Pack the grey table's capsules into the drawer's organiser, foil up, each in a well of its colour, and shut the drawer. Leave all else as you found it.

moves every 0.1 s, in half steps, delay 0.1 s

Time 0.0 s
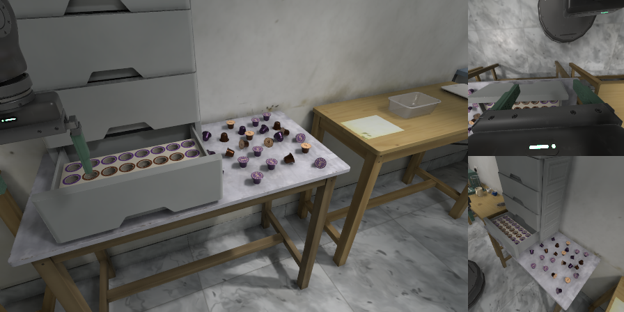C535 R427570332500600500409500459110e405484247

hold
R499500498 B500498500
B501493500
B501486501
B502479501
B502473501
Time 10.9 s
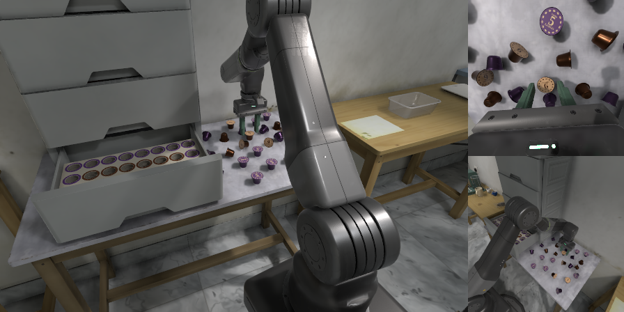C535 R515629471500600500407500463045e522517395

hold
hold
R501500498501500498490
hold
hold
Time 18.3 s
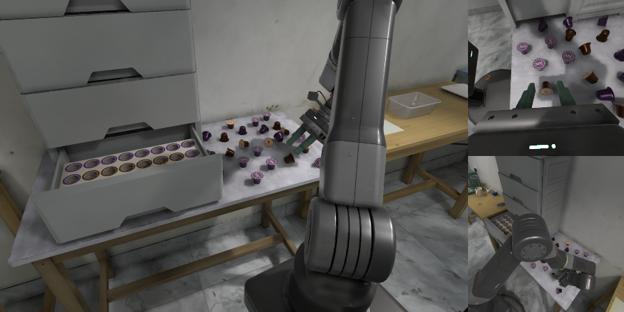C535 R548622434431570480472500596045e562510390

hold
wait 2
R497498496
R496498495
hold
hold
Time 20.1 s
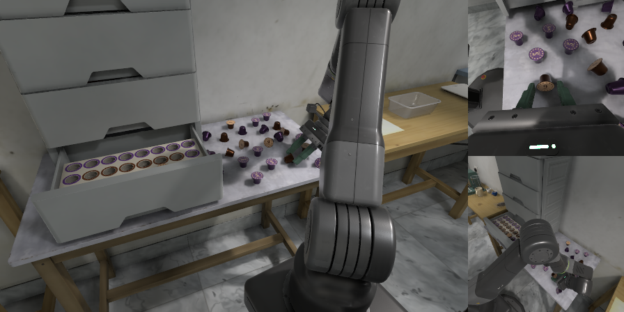C535 R548632434432571482475500597045e563514394

hold
R501500498
hold
hold
hold
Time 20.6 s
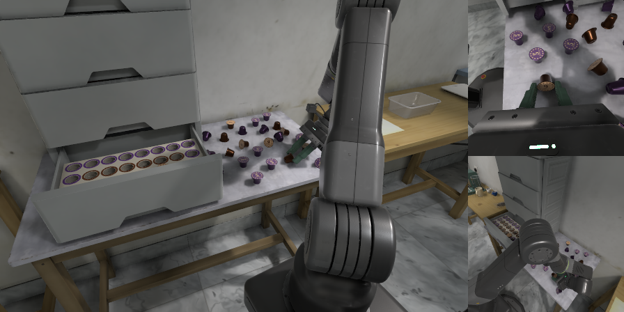C535 R548632434432571482475500597036e563514394

R495476497503500499500
R486452492505498498500
R466436482512492495500
R449430473519484490500
R426430460528478486500
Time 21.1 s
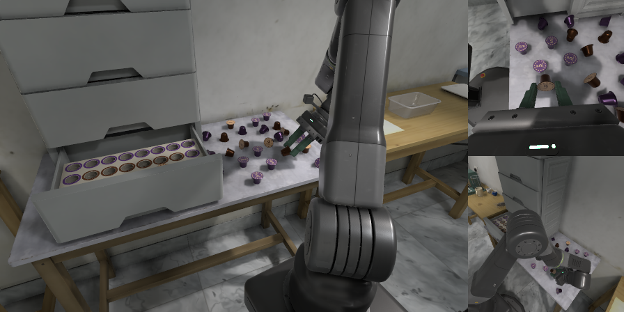C535 R543621431435574484471495595036e559507387

R409436454532474483500
R401442452534470482500
R401444452533468481500
R400446449532468483500
R399450448530468482500
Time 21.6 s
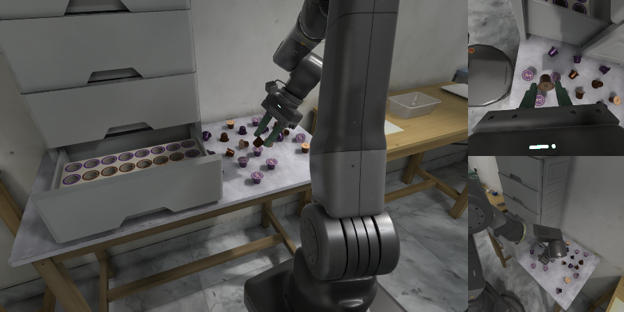C535 R518605419452587493444475579036e543490358

R399454448528466481500
R396458449528466481500
R394464448528466481500
R392468447526464480500
R392476447524464481500
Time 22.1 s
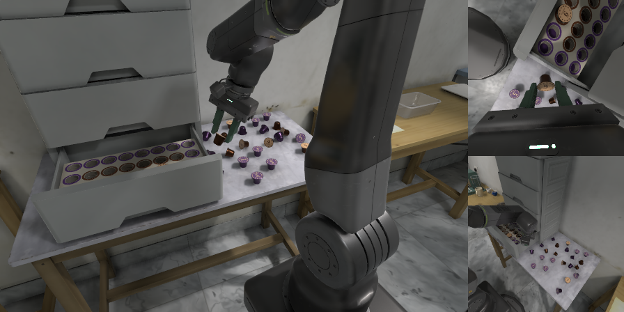C535 R489594405469595506418471549036e538485333

R390484448522464480500
R390492448520466479500
R389498445518466478500
R389502445518466480500
R392508447516468479500
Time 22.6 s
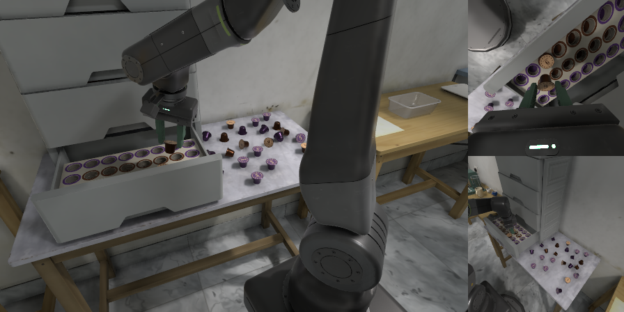C535 R459591390486597518402483513036e530485330

R403514453516470479500
R418518458512476482500
R446526469508484489500
R470532480504490493500
R490520490
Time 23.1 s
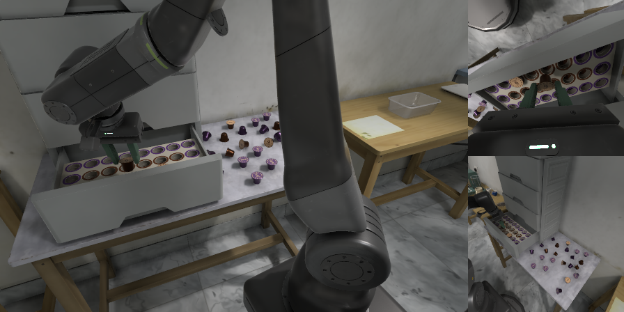C535 R437596379497596528400499490036e511490330

R499506497500498500500
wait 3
R502498501
R504498502
R505498503
hold
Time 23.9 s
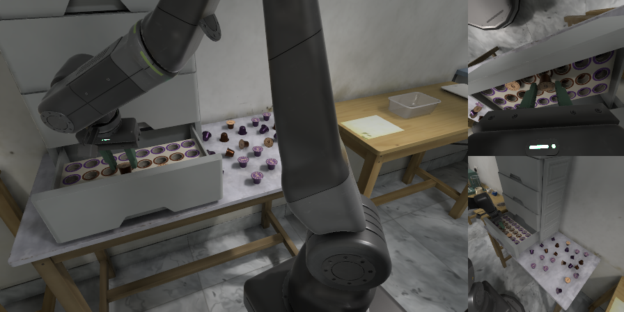C535 R436598379497596528401500489036e508491330

hold
hold
R503514499
R502526496499500502500
R502526496
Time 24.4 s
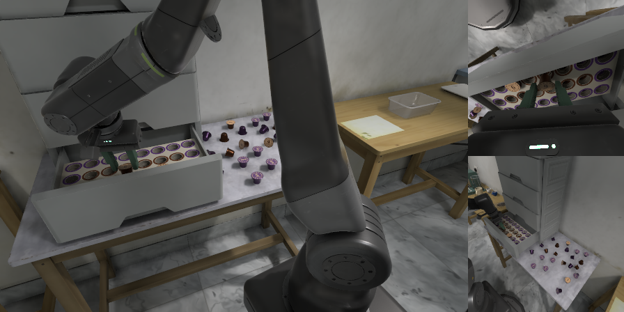C535 R437601379497596527401500489036e507491330

R502518496
R503510495
R503504495
R502504496
R503506499500500500509
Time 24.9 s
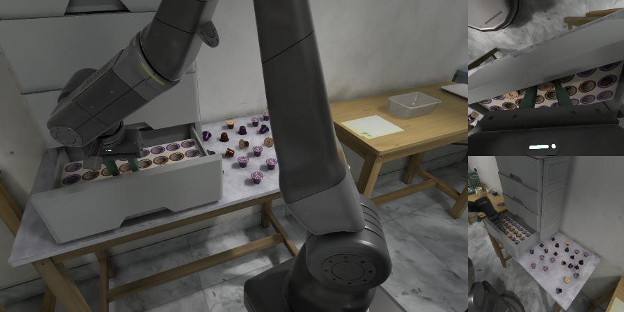C535 R437604378497596527401500489036e505492330

R503504499
R503502499
hold
hold
hold
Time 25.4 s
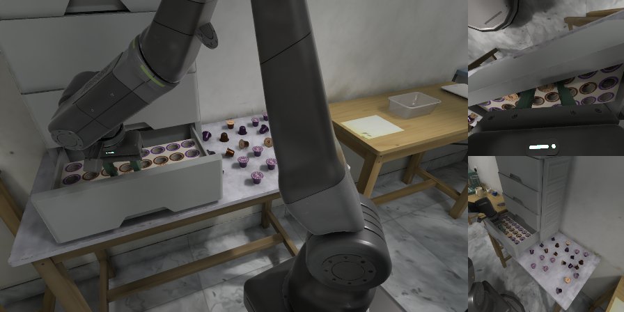C535 R437605377497596527401500489045e505492330

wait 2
R508474502
R519452508
R546448520497500501500
R573456532493500501500
R599470544491500500500
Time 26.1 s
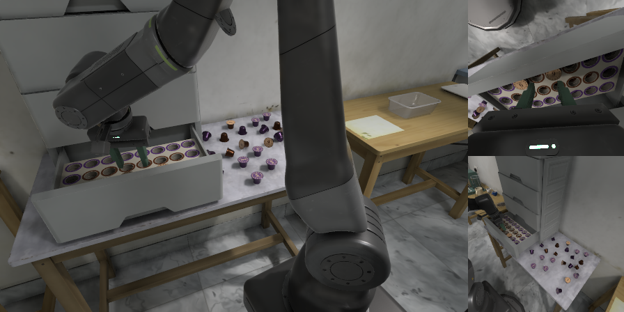C535 R444596380496597526401499489045e512489330

R611482550491500500500
R619492552491500500500
R620498551491500500500
R621506549491500500500
R621516544489500499500
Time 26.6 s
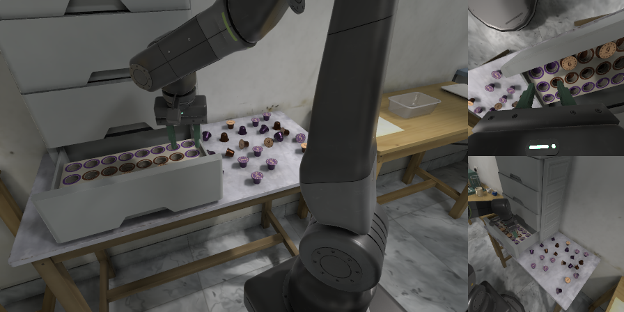C535 R478593395495599516401497488045e533485330

R621530542490500497500
R616544537488498496500
R607564532488500496500
R598578530489502494500
R584580522489500494500
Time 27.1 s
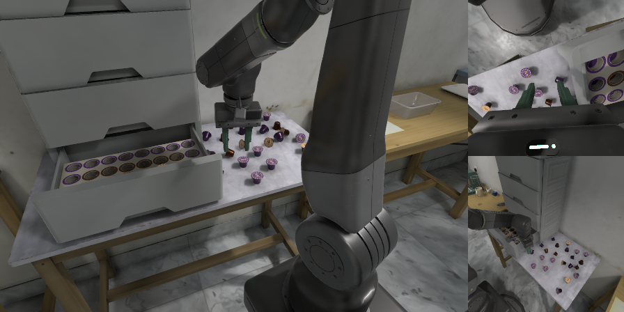C535 R508607405497600505401498488045e533486339

R568574518491500495500
R546564511
R527550505497500496500
R512526502499500497500
R504508500
